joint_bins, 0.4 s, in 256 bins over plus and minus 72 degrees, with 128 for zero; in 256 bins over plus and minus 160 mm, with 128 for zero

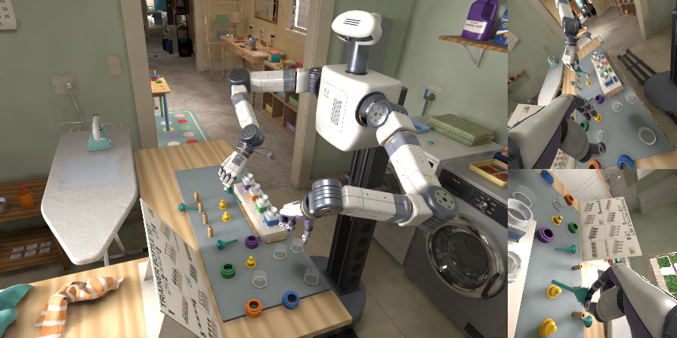R joints 87 26 -113 109 29 -55 51, 542 -16 154, 34 -22 -91, 61 79 4, 2, tips 15 35 124, 16 59 126, 7 44 63, -10 42 56, -22 41 51. L joints 19 65 -8 98 101 -90 -65, 450 385 227, 0 0 -100, -17 99 0, 50, tips 15 -14 125, 24 -79 126, 6 -79 126, -10 -40 66, -21 -39 59. Torso joints 831. Base. Camera 850 1027 866, -32 -80 -50, -94 35 4

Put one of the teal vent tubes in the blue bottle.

127 105 123 143 102 91 125 1 128 128 128 128 128 128 128 128 128 128 128 128 128 128 128 128 128 128 128 128 128 128 135 128 128 128 128 128 128 128 128 128 128 128 128 128 128 128 128 128 128 128
